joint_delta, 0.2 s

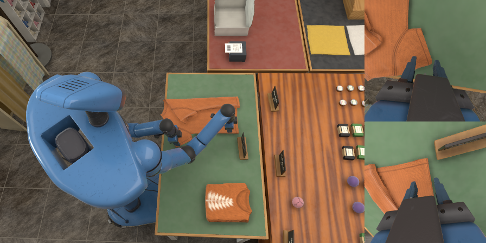R joints -2 29 88 -4 -110 43, 617 -208 77, 13 -6 -99, -66 -75 -4, 45. L joints -51 3 123 -4 -115 7, 332 -67 61, 18 -11 -98, -66 -75 -4, 46. Torso joints 619. Base. Camera -10 -641 1699, 24 36 -90, 77 -64 -5

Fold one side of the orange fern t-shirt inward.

L511499502503499490503 B500500500
